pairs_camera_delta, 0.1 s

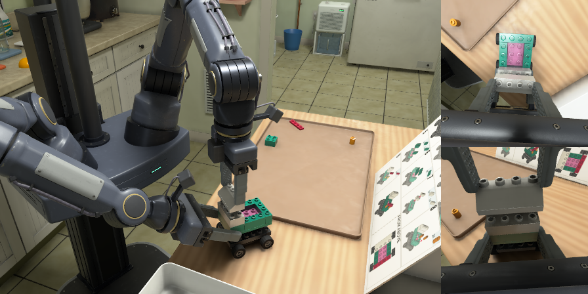R 13 161 814, 81 24 54, 39 47 -79, 63. L 24 82 772, 1 86 51, 37 47 -80, 56. Base. Camera 609, -1 -86 -51

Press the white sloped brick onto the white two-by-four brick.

R: position x=+0 y=+2 z=+1 rotation rx=-0.2 ry=-0.1 rz=+0.4 grip=-10 | L: position x=+1 y=+5 z=+3 rotation rx=+0.1 ry=-1.3 rz=-0.8 grip=-10 | base forward=+0 left=+0 turn_left=+0.0
